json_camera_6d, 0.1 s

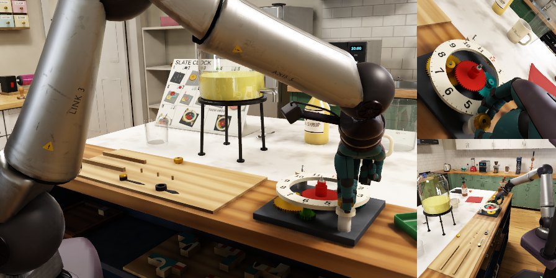R 241 107 706, 2 97 25, 35 -24 91, 19, tips 14 28 124, 24 63 125, 7 62 125, -10 41 57, -22 42 52. Base. Camera 359, -3 -97 -25
{"arm": {"position": [0.241, 0.107, 0.706], "rotation": [-0.936, -0.063, 0.345, 0.350, -0.238, 0.906], "gripper": 0.019, "thumb": [0.014, 0.028, 0.124], "index": [0.024, 0.063, 0.125], "middle": [0.007, 0.062, 0.125], "ring": [-0.010, 0.041, 0.057], "little": [-0.022, 0.042, 0.052]}, "base": [0.000, 0.000, 0.000]}

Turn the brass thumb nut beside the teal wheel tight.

{"arm": {"position": [0.240, 0.107, 0.707], "rotation": [-0.656, -0.165, 0.737, 0.754, -0.189, 0.629], "gripper": 0.004, "thumb": [0.017, 0.043, 0.120], "index": [0.023, 0.057, 0.124], "middle": [0.006, 0.056, 0.123], "ring": [-0.011, 0.042, 0.056], "little": [-0.022, 0.042, 0.051]}, "base": [0.000, 0.000, 0.000]}
